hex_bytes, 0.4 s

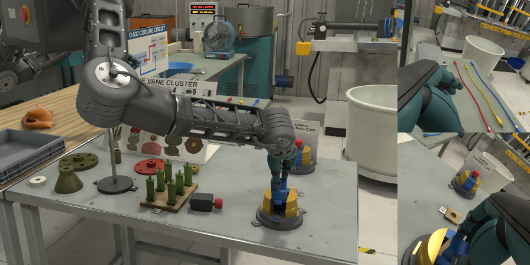R 200 459 899, 7 99 9, 39 -11 92, 17, tips 15 29 124, 24 61 126, 6 61 125, -10 42 56. L -290 293 1632, 73 61 -32, -41 1 -91, 96, tips 15 12 123, 21 -106 124, 4 -106 125, -13 -107 122. Camera 580, 0 34 94, 100 1 0

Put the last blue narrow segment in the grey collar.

7DF7E988480284780BF9B8008008007FA7F27F47FD8108067F38127F6800800800800800800000800800800800800800800800800800800800
